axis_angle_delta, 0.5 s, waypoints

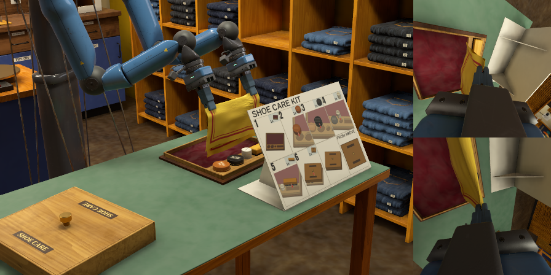R 542 -68 215, 45 -16 -88, 83 -30 48, 3. L 611 128 215, 45 -16 -88, 83 -29 48, 3. Base. Camera 1227 -1589 767, -39 84 -37, 91 41 -3

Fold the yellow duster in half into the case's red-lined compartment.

right position: -0.9 0.2 -3.2; rotation: 0.11 -0.39 -0.92 1.2; gripper: 0.5
left position: -0.6 0.1 -3.2; rotation: 0.12 -0.39 -0.91 1.2; gripper: 0.5
base: 0.0 0.0 0.0
